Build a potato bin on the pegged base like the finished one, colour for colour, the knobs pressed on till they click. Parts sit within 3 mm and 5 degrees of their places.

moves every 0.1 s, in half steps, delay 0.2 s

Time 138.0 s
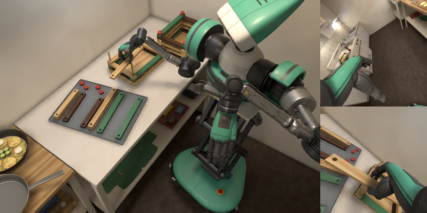C551 R447761551499600500415499553025t515526624i524566626m506566625r490543556l478542551e531768538 L540699368500600500530500595096t515512623i521394624m504394625r487393622l472396602e619684359

R567502596500512500500
R565504583501512499500t502515497m500495499
R550504561503508500500i499491498m500495498
R533504538503504500500t502513497
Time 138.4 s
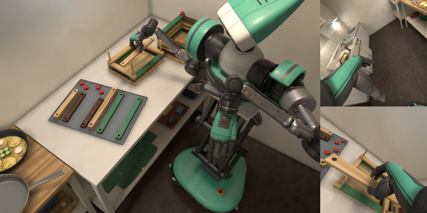C551 R463761575499600500421499561025t515526624i524566626m506567625r490543556l478542551e544767540 L540699368500600500530500595096t515512623i521394624m504394625r487393622l472396602e619684359

R516502518t501511497i499492498m500496498
R503500506500502500500t501509498i499494498m500497499
Rt501508498m500498499
hold
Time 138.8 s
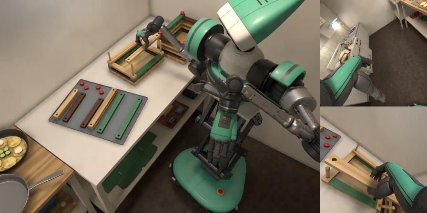C551 R468762580499600501422499562026t515526625i524566626m506567625r490543556l478542551e547767540 L540699368500600500530500595096t515512623i521394624m504394625r487393622l472396602e619684359

Rt502510498m500497499
Rt502513497i499492498m500495499
Rl501498504
hold
